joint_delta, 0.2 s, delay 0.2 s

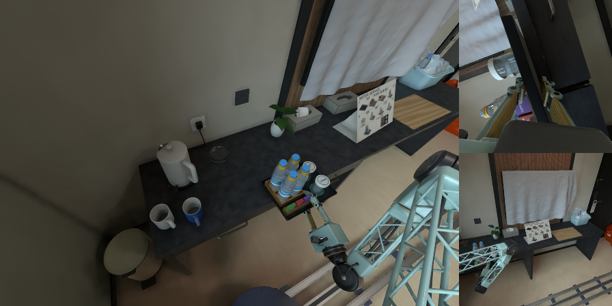R joints 20 92 138 113 113 -108, 591 103 8, 79 62 -2, -30 35 -89, 32. Torso joints 124. Base. Camera 50 245 820, 58 30 -76, 46 -89 0

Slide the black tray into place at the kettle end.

R504504498491502503521 B500500500
